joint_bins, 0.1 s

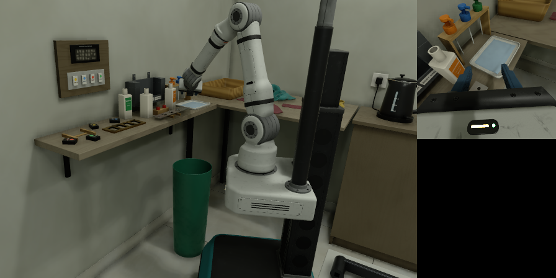R joints 41 12 126 -109 34 -43, 391 -451 900, 16 -85 -50, -99 -16 -4, 60. Torso joints 310. Base. Camera 179 1183 1231, 6 -94 -33, -100 -8 6

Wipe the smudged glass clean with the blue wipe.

139 137 117 124 115 122 138 128 128 128 128
